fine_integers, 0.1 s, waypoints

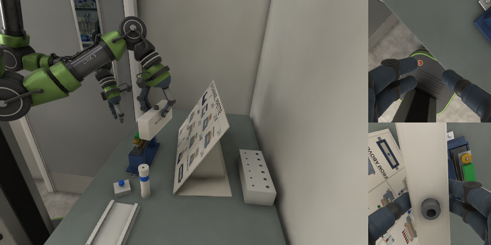R 511 -126 246, -3 1 -100, -85 53 3, 33, tips 0 -25 145, 12 25 146, -12 25 147. L 365 110 120, 11 13 -99, 37 -92 -8, 26, tips 0 22 145, 12 -21 147, -12 -21 147. Base. Camera 471 -734 533, 19 86 -47, 98 -20 2
51079,-12580,24643,15105,-27307,-399,3253,0,-2505,14470,1151,2455,14636,-1151,2460,14658,36483,10958,11966,-29771,-5671,-1948,2618,0,2197,14507,1151,-2141,14686,-1151,-2121,14673,0,0,0

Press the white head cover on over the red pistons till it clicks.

52003,-6640,23908,17261,-26033,-472,1840,0,-1255,14093,1152,1594,14379,-1152,1498,14392,36494,10899,11968,-29777,-5671,-1953,2648,0,2179,14511,1151,-2205,14668,-1152,-2176,14691,5,1,-1
